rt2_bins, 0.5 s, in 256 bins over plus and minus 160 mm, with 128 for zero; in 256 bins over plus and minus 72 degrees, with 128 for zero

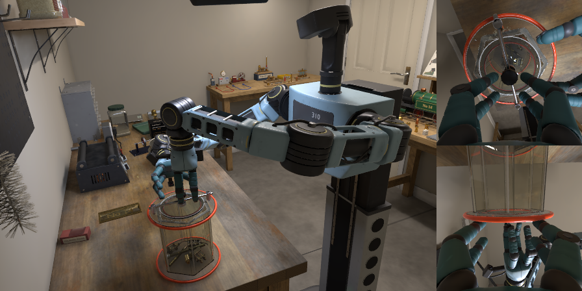R 553 -18 205, 4 98 -20, -100 4 0, 74, tips 18 -45 132, 19 45 131, -19 46 131, -19 -47 131. L 539 53 220, 0 0 -100, -26 -97 0, 34, tips 19 25 131, 19 -25 131, -19 -24 131, -19 25 131. Base. Camera 698 757 642, -31 -87 -38, -93 36 -6

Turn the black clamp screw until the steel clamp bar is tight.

0 128 128 128 128 128 128 77 128 128 128 128 128 128 128 128 128 128 128 128 135 114 128 128 128 233 179 128 128 128 128 128 128 128 128 128 128 128 128 128 128 128
